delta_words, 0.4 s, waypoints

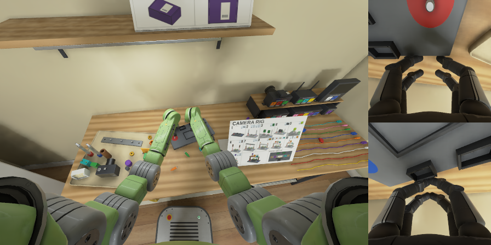R 50 739 601, 0 83 56, -100 0 0, 0, tips 16 -5 144, 18 5 146, -18 5 145, -18 -5 145. L -98 752 543, -13 90 42, -94 2 -34, 26, tips 19 21 146, 18 -21 147, -18 -21 146, -18 21 147. Base. Head 0 52. Camera 1625, 0 79 61, 100 0 0

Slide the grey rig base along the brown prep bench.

R right 1 near 2 tipnear 1 cw 1 open 1t502513490i500474482m500476483r500524483 L left 1 down 4 near 6 tipnear 1 cw 1 tipleft 1 close 12t500499500i500511497m500500500r500500500 B499500500 E502500
